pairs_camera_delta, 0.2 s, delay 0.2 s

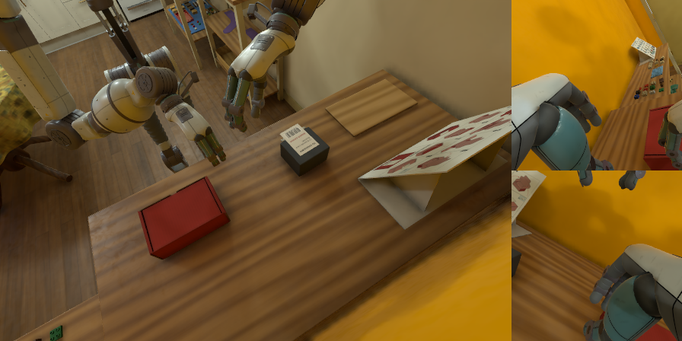R -119 -49 690, 38 67 64, 45 48 -76, 26, tips 22 35 153, 30 82 155, 6 81 155. L -20 -122 510, -11 79 60, 51 -47 72, 55, tips 21 -20 153, 30 -96 155, 6 -96 155. Base. Camera 688, -11 -51 -85

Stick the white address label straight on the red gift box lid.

R: position x=+95 y=-81 z=+22 rotation rx=-20.4 ry=+11.0 rz=-2.5 grip=-8 thumb thumb_x=+0 thumb_y=+3 thumb_z=+0 index index_x=+0 index_y=-2 index_z=+0 middle middle_x=+0 middle_y=-2 middle_z=+0 | L: position x=+0 y=+0 z=+1 grip=-1 thumb thumb_x=+0 thumb_y=+1 thumb_z=+0 index index_x=+0 index_y=+0 index_z=+0 | base forward=+0 left=+0 turn_left=+0.0
